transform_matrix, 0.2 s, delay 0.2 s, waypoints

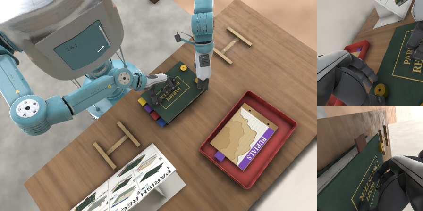R 503 141 859, 58 5 -81, -9 100 0, 30, tips 14 16 107, 16 78 107, 6 44 74. L 542 271 881, 6 -3 -100, -86 51 -7, 29, tips 16 -20 125, 24 -64 126, 6 -63 125. Base. Camera 807 -22 1711, -33 12 -94, 60 80 -10
right matrix: -0.811 -0.089 0.578 0.503 -0.072 0.996 0.053 0.141 -0.581 0.002 -0.814 0.859; gripper: 0.030; thumb: 0.014 0.016 0.107; index: 0.016 0.078 0.107; middle: 0.006 0.044 0.074
left matrix: -0.507 -0.860 0.057 0.542 -0.862 0.506 -0.034 0.271 0.000 -0.066 -0.998 0.881; gripper: 0.029; thumb: 0.016 -0.020 0.125; index: 0.024 -0.064 0.126; middle: 0.006 -0.063 0.125
base: 0.000 0.000 0.000

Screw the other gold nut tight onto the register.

right matrix: -0.818 -0.087 0.569 0.504 -0.070 0.996 0.052 0.140 -0.571 0.002 -0.821 0.852; gripper: 0.032; thumb: 0.017 0.015 0.108; index: 0.016 0.078 0.109
left matrix: -0.504 -0.863 0.043 0.562 -0.864 0.503 -0.024 0.272 -0.001 -0.050 -0.999 0.881; gripper: 0.037; thumb: 0.016 -0.020 0.124; index: 0.024 -0.073 0.125; middle: 0.006 -0.071 0.125
